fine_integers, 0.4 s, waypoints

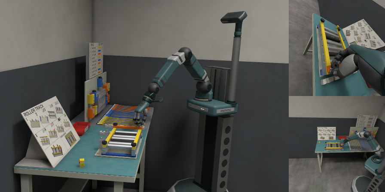R 685 119 105, 0 -1 -100, 98 17 0, 19, tips 16 28 124, 24 61 126, 7 63 125. Base. Camera 1641 1639 628, -53 -83 -19, -84 53 4
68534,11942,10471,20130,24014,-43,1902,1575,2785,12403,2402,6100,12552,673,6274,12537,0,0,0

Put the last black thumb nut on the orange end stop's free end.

68540,11836,9607,20149,24038,-76,444,1624,3830,12199,2305,5602,12412,643,5673,12336,22,0,0
